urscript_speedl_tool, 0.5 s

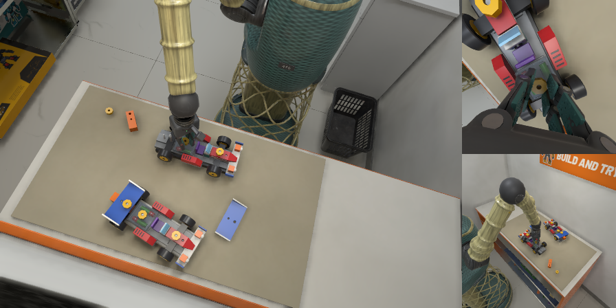R -51 990 488, 0 100 -2, -88 -1 -48, 22. Base. Camera 1083, 10 91 41, 99 -11 0

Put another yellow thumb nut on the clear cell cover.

speedl(in_tool([0.000, 0.000, 0.000, 0.00, 0.00, 0.00]), a=5)
rq_move(178)
set_base([0.000, 0.000, 0.000])
